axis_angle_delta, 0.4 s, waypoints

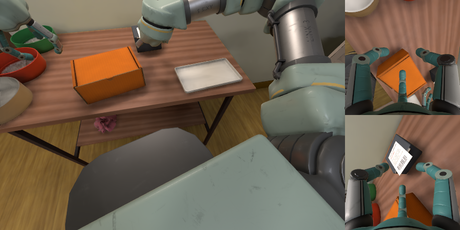R 630 -195 113, 83 -14 -53, -53 9 -85, 68, tips 0 -42 147, 36 21 147, -36 21 147. L 602 144 164, 34 0 -94, 94 -2 34, 67, tips 0 41 146, 36 -20 147, -36 -21 146. Base. Camera 89 -31 386, 49 -24 -83, -44 -90 0

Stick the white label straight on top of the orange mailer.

right position: 1.9 -0.3 -2.5; rotation: -0.32 -0.57 0.76 0.7; gripper: 5.7; thumb: 0.0 0.5 0.0; index: -0.5 -0.3 0.0; middle: 0.4 -0.2 0.0
left position: 0.1 0.0 -0.1; gripper: 6.7; thumb: 0.0 0.0 0.0; index: 0.0 0.0 0.0; middle: 0.0 0.0 0.1
base: 0.0 0.0 0.0
